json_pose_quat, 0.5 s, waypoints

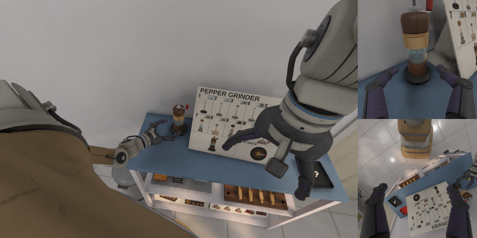R 283 29 406, 0 0 -100, 0 100 0, 126, tips 0 -74 146, 0 74 147. L 432 414 62, 96 -9 -25, -9 -100 0, 82, tips 0 49 146, 0 -49 146. Base. Head 41 49. Camera 73 54 712, 49 43 -76, 66 -75 0
{"right": {"position": [0.283, 0.029, 0.406], "rotation": [0.001, 0.000, -1.000, 0.001], "gripper": 0.126, "thumb": [0.000, -0.074, 0.146], "index": [0.000, 0.074, 0.147]}, "left": {"position": [0.432, 0.414, 0.062], "rotation": [0.029, 0.791, -0.037, 0.610], "gripper": 0.082, "thumb": [0.000, 0.049, 0.146], "index": [0.000, -0.049, 0.146]}, "base": [0.000, 0.000, 0.000], "head": [0.718, 0.856]}

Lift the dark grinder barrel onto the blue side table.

{"right": {"rotation": [0.001, 0.000, -1.000, 0.000]}, "left": {"position": [0.460, 0.412, 0.055], "gripper": 0.071, "thumb": [0.000, 0.042, 0.146], "index": [0.000, -0.044, 0.146]}}
